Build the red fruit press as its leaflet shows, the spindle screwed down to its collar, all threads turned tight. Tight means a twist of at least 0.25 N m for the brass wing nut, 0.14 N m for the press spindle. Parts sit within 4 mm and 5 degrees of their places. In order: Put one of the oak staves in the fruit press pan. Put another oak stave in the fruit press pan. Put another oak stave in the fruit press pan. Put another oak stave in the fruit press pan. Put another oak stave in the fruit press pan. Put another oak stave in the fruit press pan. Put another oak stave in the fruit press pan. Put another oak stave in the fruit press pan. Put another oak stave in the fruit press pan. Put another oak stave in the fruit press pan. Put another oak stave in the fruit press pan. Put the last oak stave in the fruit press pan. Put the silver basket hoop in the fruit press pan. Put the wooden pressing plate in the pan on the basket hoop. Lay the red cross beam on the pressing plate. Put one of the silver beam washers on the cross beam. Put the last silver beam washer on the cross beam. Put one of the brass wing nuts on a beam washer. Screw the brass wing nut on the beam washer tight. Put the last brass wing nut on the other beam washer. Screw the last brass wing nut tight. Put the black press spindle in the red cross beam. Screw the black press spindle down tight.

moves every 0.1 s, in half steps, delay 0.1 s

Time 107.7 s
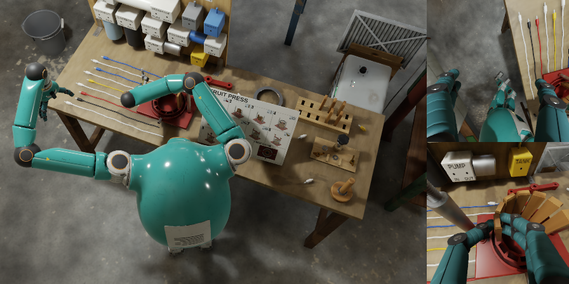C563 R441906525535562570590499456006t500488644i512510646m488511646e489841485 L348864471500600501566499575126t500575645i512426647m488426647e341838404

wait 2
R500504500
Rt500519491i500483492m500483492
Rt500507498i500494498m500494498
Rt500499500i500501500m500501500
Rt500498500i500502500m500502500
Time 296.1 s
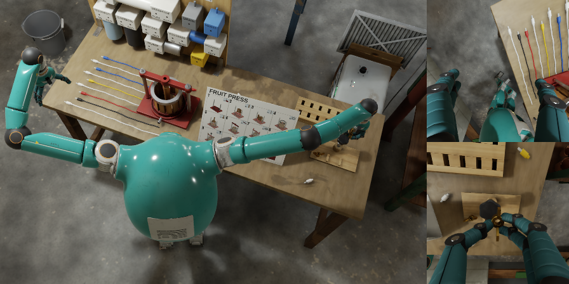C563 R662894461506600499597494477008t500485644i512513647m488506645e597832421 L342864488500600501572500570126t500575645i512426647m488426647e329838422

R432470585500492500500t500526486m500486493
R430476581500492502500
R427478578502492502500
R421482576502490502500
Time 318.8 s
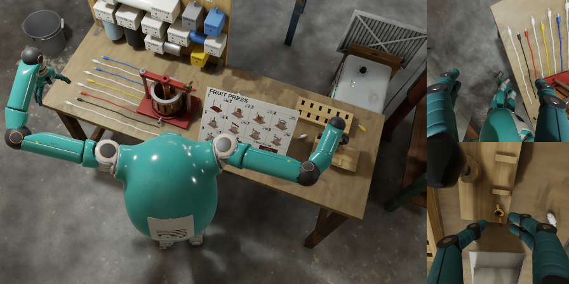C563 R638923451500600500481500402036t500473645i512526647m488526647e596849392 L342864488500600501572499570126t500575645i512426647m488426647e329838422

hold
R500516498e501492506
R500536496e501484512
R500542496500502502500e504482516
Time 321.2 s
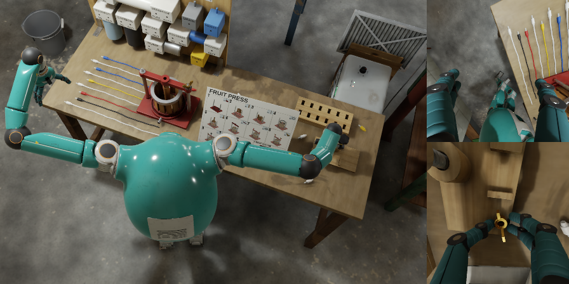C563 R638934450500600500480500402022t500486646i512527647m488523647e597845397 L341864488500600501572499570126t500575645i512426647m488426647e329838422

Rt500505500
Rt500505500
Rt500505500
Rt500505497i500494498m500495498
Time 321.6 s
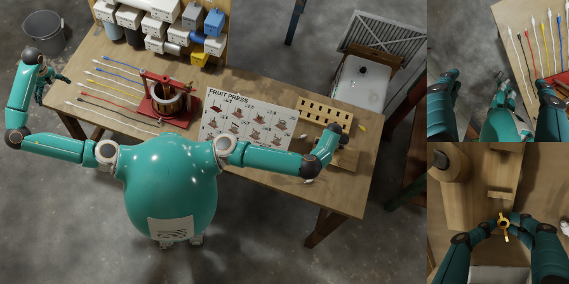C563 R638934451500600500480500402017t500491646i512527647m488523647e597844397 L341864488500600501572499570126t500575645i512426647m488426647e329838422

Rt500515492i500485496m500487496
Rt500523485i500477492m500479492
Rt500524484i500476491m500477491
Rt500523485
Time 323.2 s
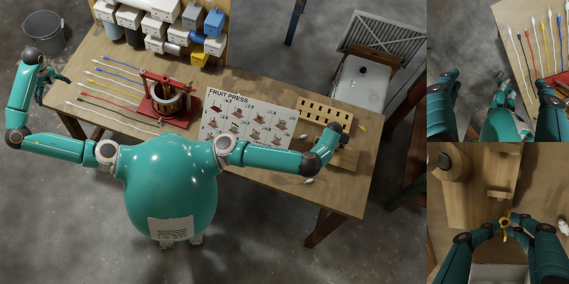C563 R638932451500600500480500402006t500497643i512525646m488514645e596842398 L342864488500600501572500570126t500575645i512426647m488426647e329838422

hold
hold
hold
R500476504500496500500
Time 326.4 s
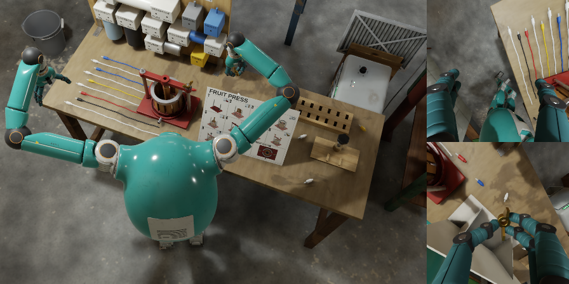C563 R533876526505600504582494557008t500495644i512525647m488516646e582835470 L342864488500600501572500570126t500575645i512426647m488426647e329838422

R397480518502452500500
R397482514502452500500
R397484512502452500500
R397484510502452500500
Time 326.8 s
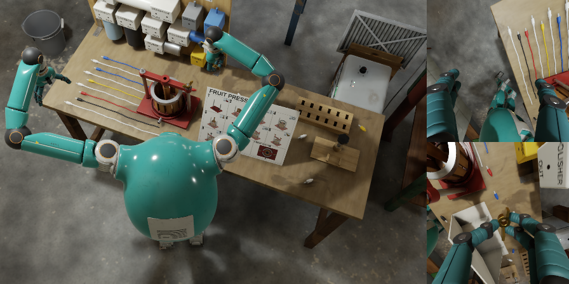C563 R510872530504600506555493583008t500495644i512525647m488516646e568832483 L342864488500600501572500570126t500575645i512426647m488426647e329838422

R396484506502452500500
R396486504502452502500e423490534
R396486502502452502500e420488528
R398486500500452500500e416490525
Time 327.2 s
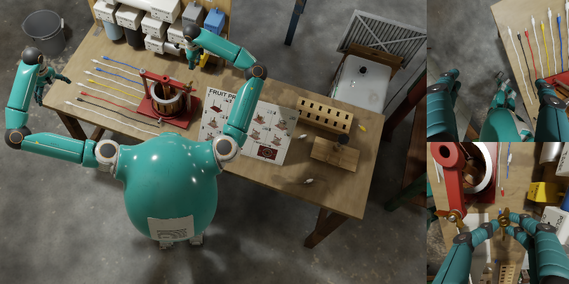C563 R484868531501600508517492598008t500495644i512525647m488516646e547830493 L342864488500600501572500570126t500575645i512426647m488426647e329838422

R396488500502452500500e414494521
R395490498502452502500e413494515
R395490496502454502500
R395488495502458502500
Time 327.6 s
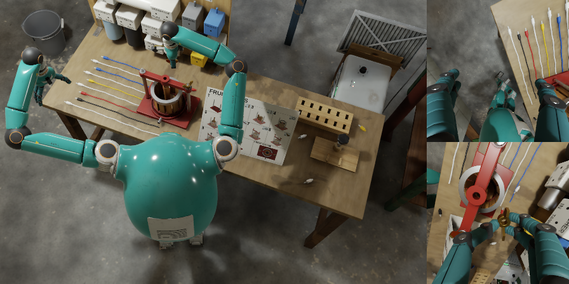C563 R463866531499600509485491598008t500495644i512525647m488516646e532829496 L342863488500600501572499570126t500575645i512426647m488426647e329838422

R395492495500464502500
R397494494502476502500
R405498495502488500500
R431504495t500516491i500477491m500488495
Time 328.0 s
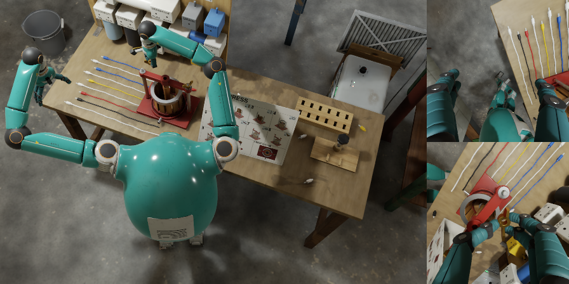C563 R438864530496600508462491592008t500495644i512525647m488516646e505829494 L342864488500600501572500570126t500575645i512426647m488426647e329838422

R457512496t500519489i500475490m500486494
R482508500t500520488i500474489m500485493
R496502500
Rm500486494
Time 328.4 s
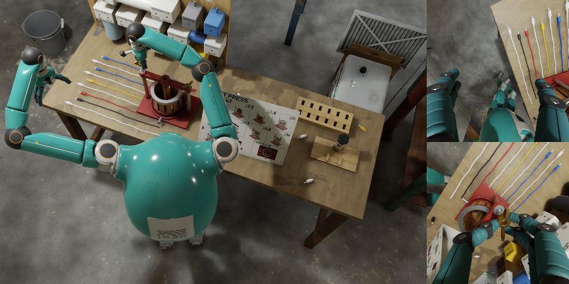C563 R433866529496600509462491592008t500495644i512524646m488515645e499829493 L342864488500600501572500570126t500575645i512426647m488426647e329838422

hold
R500502500
R500512500496500500500
R500520500494500499500
R500524498494500497500
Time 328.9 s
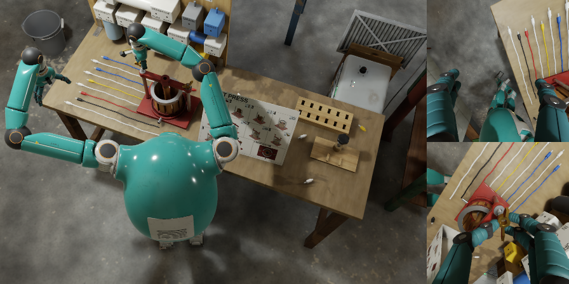C563 R433867529496600508462491592008t500495644i512524646m488515645e499830493 L342864488500600501572499570126t500575645i512426647m488426647e329838422

R498522498494500497500
R500518500
R500512500
R500508500
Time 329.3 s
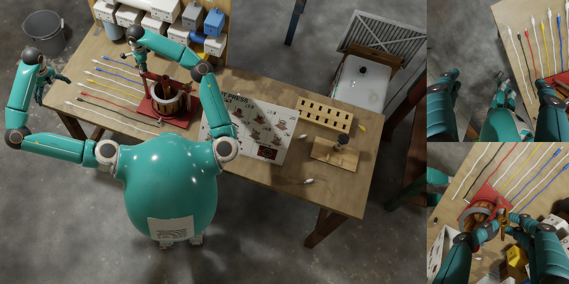C563 R432872529498600504462496593008t500495644i512524646m488515645e498833494 L341864488500600501572499570126t500575645i512426647m488426647e329838422

R500508500
hold
hold
hold
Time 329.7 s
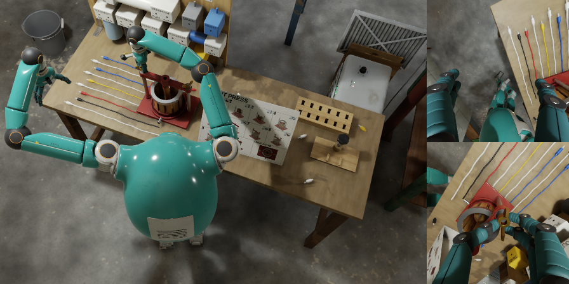C563 R432874529498600504462496593008t500495644i512524646m488515645e498834495 L342864488500600501572499570126t500575645i512426647m488426647e329838422

R500510500
R500518500498504500500
R500514498498520500500
R496504496500542500500
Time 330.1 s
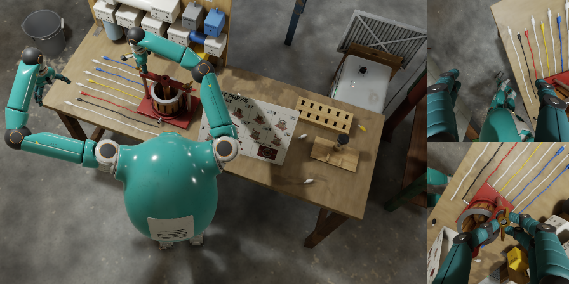C563 R432876529498600503465497594008t500495644i512524646m488515645e499835495 L342864488500600501572499570126t500575645i512426647m488426647e329838422

R494502497500566498500t500521487i500474489m500485494
R492502497500582498500
R490502499500588500500
R490502501502590500500
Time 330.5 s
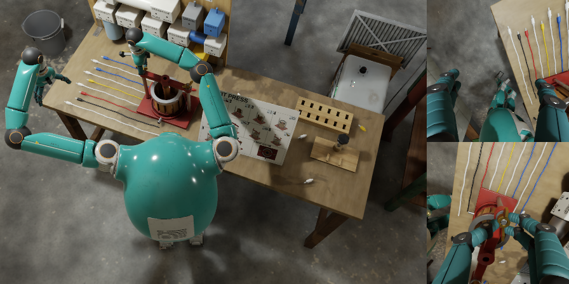C563 R431876528500600503508497600008t500495644i512524646m488515645e496834494 L342864488500600501572499570126t500575645i512426647m488426647e329838422

R490502501502590500500
R490502503500586500500
R490502505500572500500
R492502505500554500500
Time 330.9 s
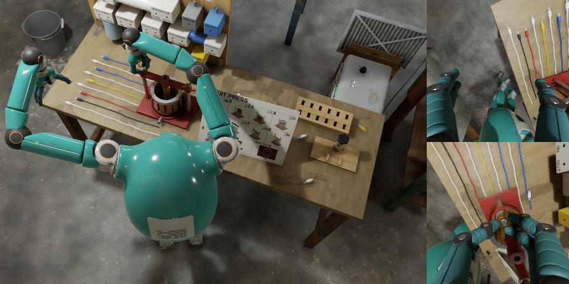C563 R429876528502600503568496573008t500495644i512524646m488515645e493833492 L342864488500600501572500570126t500575645i512426647m488426647e329838422

R496502502500530500500
hold
R498502502
hold
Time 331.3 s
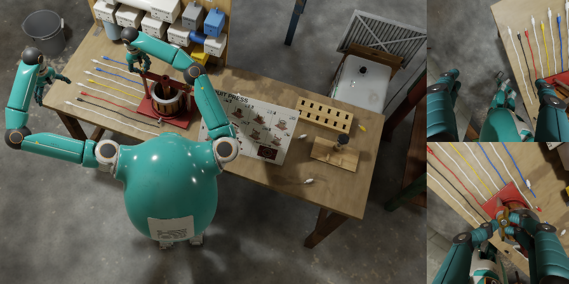C563 R429876528503600502585496553008t500495644i512524646m488515645e490833491 L342864488500600501572499570126t500575645i512426647m488426647e329838422

R498502502502500500500t500516491i500480493m500489496
Rt500506497i500493498m500496499
Rt500499500i500501500m500501500
Rt500498500i500502500m500502500
Rt500497500i500503500m500503500
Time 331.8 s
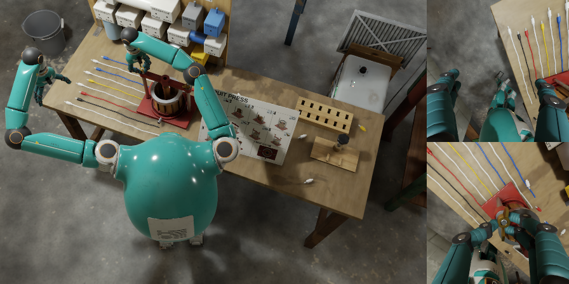C563 R429876528503600503585496553012t500493644i512526646m488517645e490833491 L342864488500600501572499570126t500575645i512426647m488426647e329838422

Rt500496500i500503500m500504500
Rt500478500i500512500m500515501
Rt500477501i500513500m500521501
Ri500509501m500521501
Ri500501500m500507500
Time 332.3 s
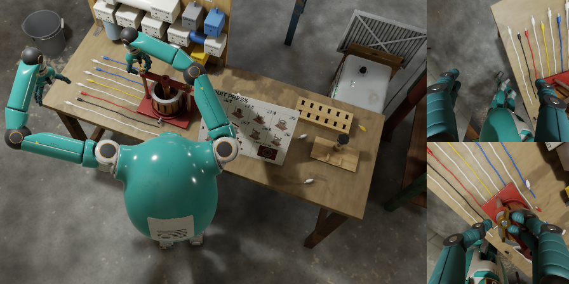C563 R429876528503600503585496553038t500477645i512535646m488528646e490833491 L342864488500600501572499570126t500575645i512426647m488426647e329838422

R502498502i500496500m500497500
R511486511496500504500i500494500m500493500
R520474522495506507500i500494500
R521482528496532504500
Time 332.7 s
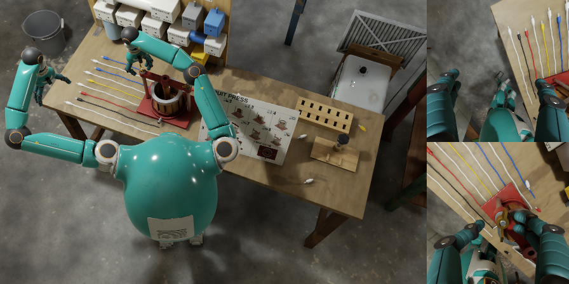C563 R430874530501600501585498552048t500468645i512534647m488533646e492832492 L341864488500600501572499570126t500575645i512426647m488426647e329838422

R515494529498562502500
R520500522500578500500
R530500515502580498500
R540502500500578498500
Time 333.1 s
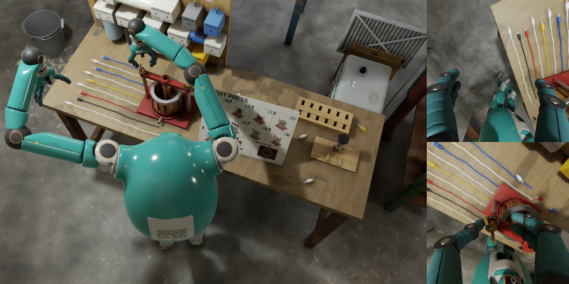C563 R434873535500600500599500516046t500468645i512531647m488531646e492832492 L341864488500600501572499570126t500575645i512426647m488426647e329838422

R546502481500580500500e572476515
R540502460500580500500
R526500441500574498500t500503500
R504500437500546498500t500504500
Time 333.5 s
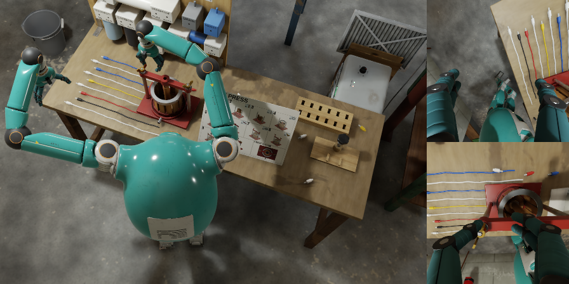C563 R443873530500600500587500451049t500465646i512531647m488531646e508827494 L342864488500600501572499570126t500575645i512426647m488426647e329838422

R484500443500518500500
R464500461t500504499
R450500481
R448502505498498500500
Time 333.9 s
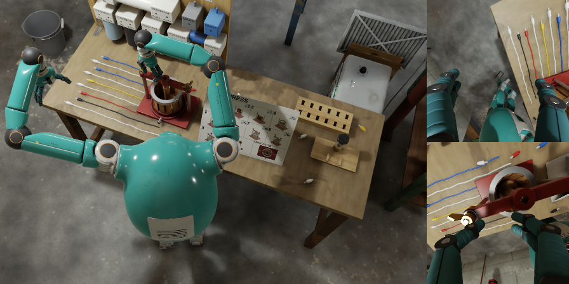C563 R438873520500600501579501439044t500470645i512531647m488531646e505825493 L342864488500600501572499570126t500575645i512426647m488426647e329838422

R454502527
R472502545t500497501
R493502553t500496501
R517502549t500495501
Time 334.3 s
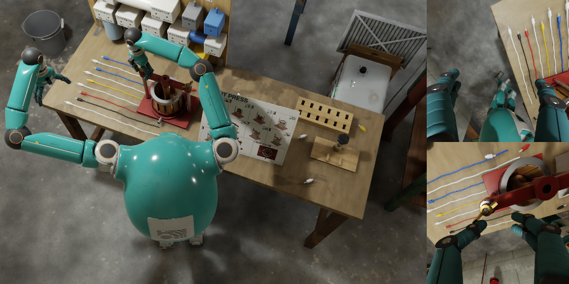C563 R431873525500600500579500439042t500472644i512531647m488531646e496828491 L341864488500600501572500570126t500575645i512426647m488426647e329838422

R538500536t500495501
R550500517t500496501
R554500495
R543500472
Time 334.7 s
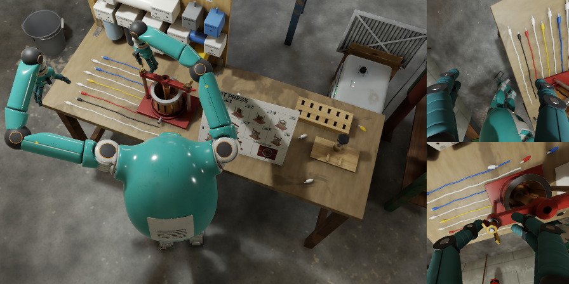C563 R437873532500600500579500439049t500466646i512531647m488531646e499829493 L341864488500600501572499570126t500575645i512426647m488426647e329838422

R526500455t500502500
R503500447t500504499
R481500450t500505499
R460500464t500505499
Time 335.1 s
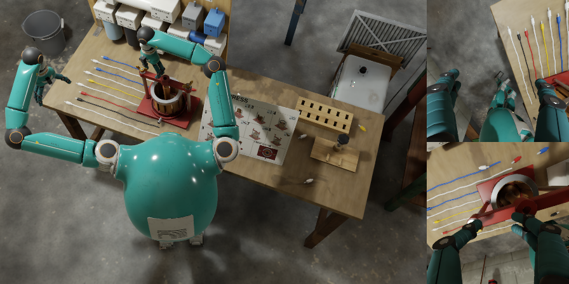C563 R443873524500600501579500439051t500464646i512531647m488531646e510826494 L342864488500600501572499570126t500575645i512426647m488426647e329838422

R448500483t500504499
R447502511
R455502533t500499500
R477502547t500497501
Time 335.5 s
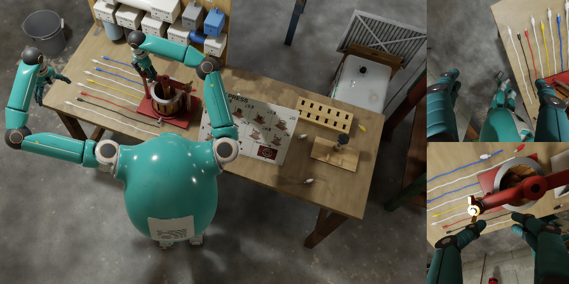C563 R432873522500600500579500439042t500472644i512531647m488531646e498827492 L342864488500600501572499570126t500575645i512426647m488426647e329838422

R499502552t500496501
R525502546t500496501
R542500534t500496501
R551500511
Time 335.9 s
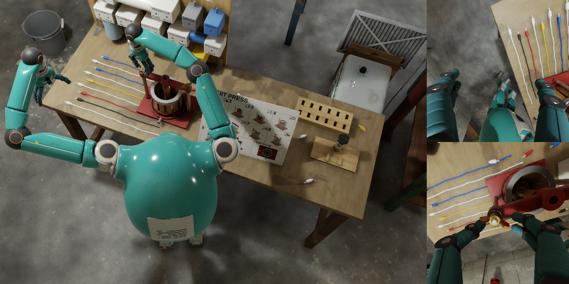C563 R434873531500600500580500439046t500468645i512531647m488531646e496830492 L341864488500600501572499570126t500575645i512426647m488426647e329838422

R551500489
R539500466
R521500452e546478499
R499500448t500503499
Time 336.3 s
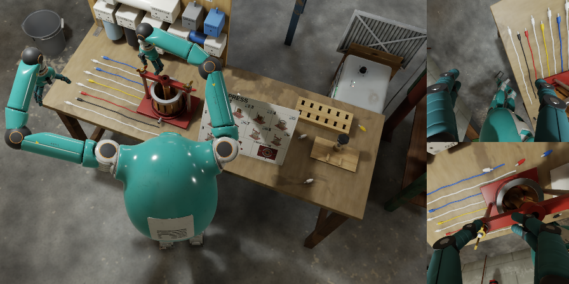C563 R442873529500600500579500439050t500465646i512531647m488531646e507828495 L342864488500600501572499570126t500575645i512426647m488426647e329838422

R475500452t500504499
R457500468t500504499
R447500491t500503500
R449502515
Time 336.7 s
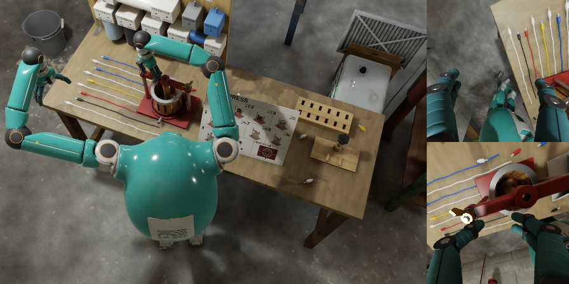C563 R439873520500600500579500439045t500469645i512531647m488531646e507825493 L342864488500600501572499570126t500575645i512426647m488426647e329838422

R459502534
R481502548t500497500
R505502554t500496501
R529502545t500495501
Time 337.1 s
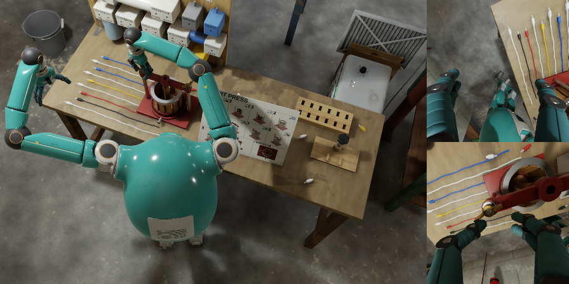C563 R430874527500600500580500439043t500471645i512531647m488531646e494829491 L341864488500600501572500570126t500575645i512426647m488426647e329838422

R545500530t500496501
R553500507t500497500
R549500483
R534500462t500501499
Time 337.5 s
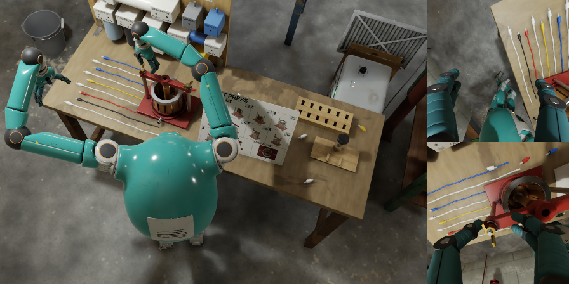C563 R440874531500600500579500439050t500464646i512531647m488531646e505828494 L341864488500600501572499570126t500575645i512426647m488426647e329838422

R517500450t500503499
R491500451t500505499
R470500459t500506499
R456500478t500505500
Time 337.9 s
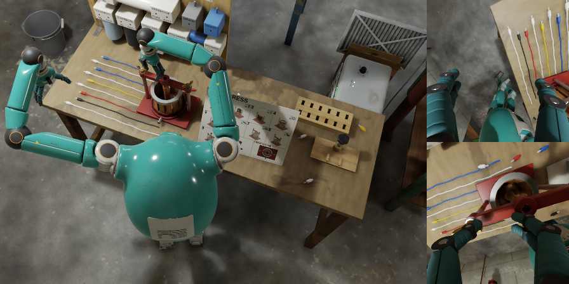C563 R441874522500600500579500439049t500466645i512531647m488531646e509826494 L342864488500600501572499570126t500575645i512426647m488426647e329838422

R453500497t500503500
R468500501t500500501
Rt500497501
Rt500496501
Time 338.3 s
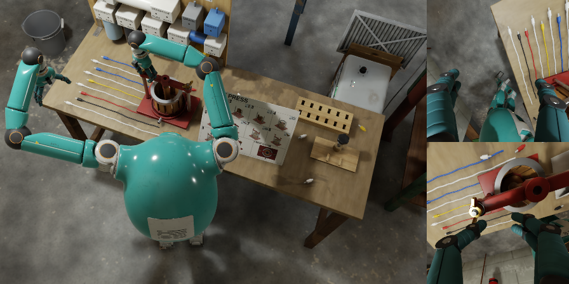C563 R434874521500600500579500439042t500472645i512531647m488531646e502826493 L342864488500600501572499570126t500575645i512426647m488426647e329838422

R498502502t500495501
R498500502t500495501
R498490502t500495501
R498478502t500495500
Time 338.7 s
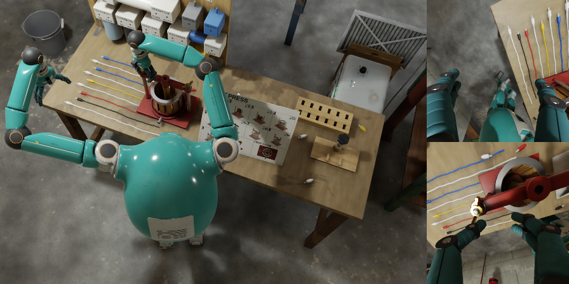C563 R434874521500600500579500439044t500471645i512531647m488531646e502826493 L342864488500600501572499570126t500575645i512426647m488426647e329838422

R497470506t500495500
R495472515500502500500
R491484527500514500500t500501500
R486496538500528498500
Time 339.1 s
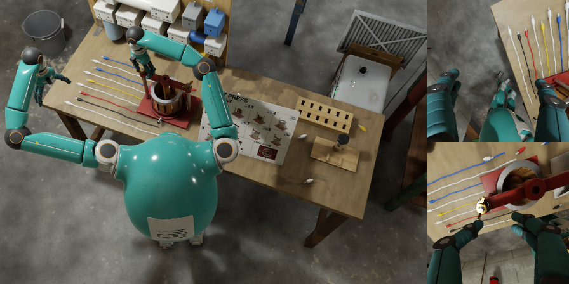C563 R433868522500600500579500439049t500466646i512531647m488531646e499825491 L342864488500600501572499570126t500575645i512426647m488426647e329838422

R486508540500534498500
R487518531502532500500
R494528519502522500500
R499532506t500504500i500496500m500496500
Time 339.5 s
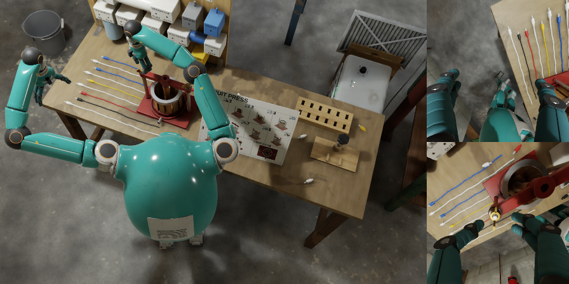C563 R430870530500600500562500421047t500467646i512531647m488531646e490829489 L341864488500600501572500570126t500575645i512426647m488426647e329838422

R500532500t500505500i500495500
R500528500t500505500i500495500m500495500
R500518500t500505500i500495500m500496500
Rt500505500i500495500m500496500
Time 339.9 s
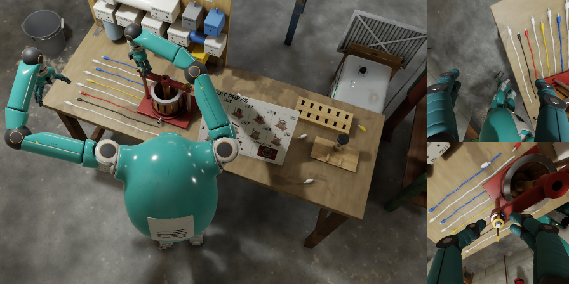C563 R431876531500600500560500420039t500472646i512527647m488528646e492831491 L342864488500600501572499570126t500575645i512426647m488426647e329838422

Rt500505500i500495500m500496500
Rt500505500i500495500m500496500
Rt500505500i500495500m500496500
Rt500505500i500495500m500496500
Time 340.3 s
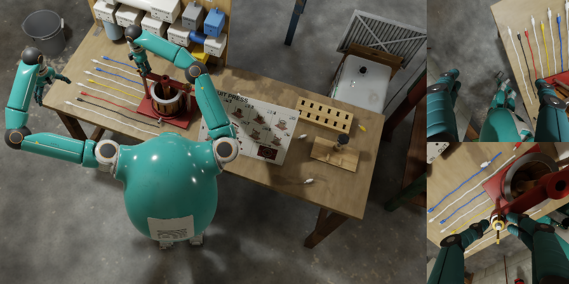C563 R430877531500600500560500420027t500478646i512521647m488523646e492831491 L342864488500600501572499570126t500575645i512426647m488426647e329838422

Rt500505500i500495500m500496500
Rt500505500i500495500m500496500
Rt500501500i500495500m500496500
Ri500495500m500496500
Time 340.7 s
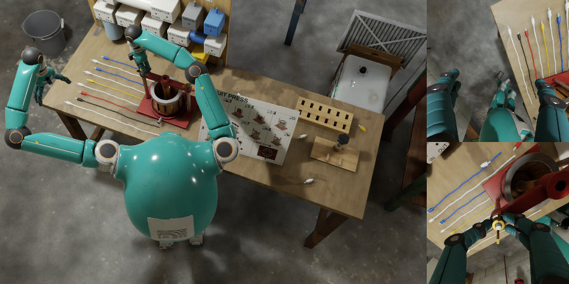C563 R430877531500600500560500420018t500482646i512515647m488518646e492831491 L342864488500600501572499570126t500575645i512426647m488426647e329838422

Ri500495500m500496500
Ri500500499m500496501
Ri500501499m500496500
Rm500495500
Rt500512496i500490497m500493497
Rt500520491i500483494m500487494
